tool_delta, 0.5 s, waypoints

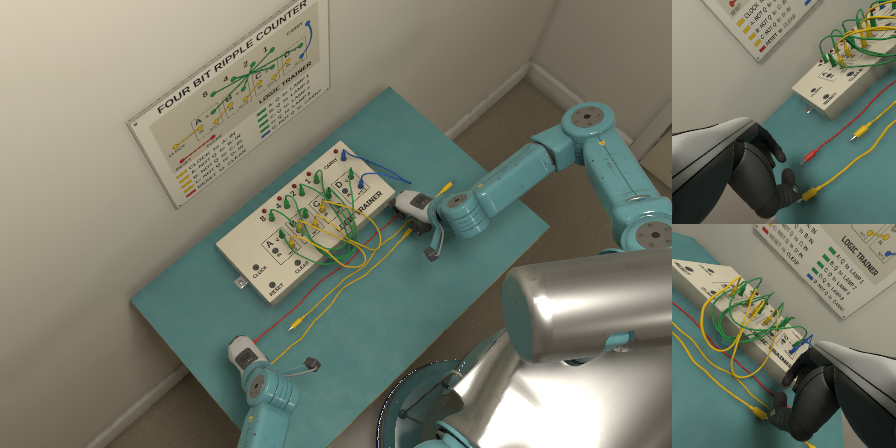R 153 1297 530, -1 100 0, -69 0 72, 4, tips 18 34 106, 18 61 108, 6 43 74. L -165 1294 231, 0 100 0, 69 0 -73, 5, tips 18 -33 107, 18 -61 108, 6 -44 74. Base. Camera 1387, 0 93 38, 100 0 0

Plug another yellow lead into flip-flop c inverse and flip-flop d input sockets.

R499500537500500494501t500499500i500500500m500500500 L496506540500500508501t500500499i500500500m500500500 B500500500
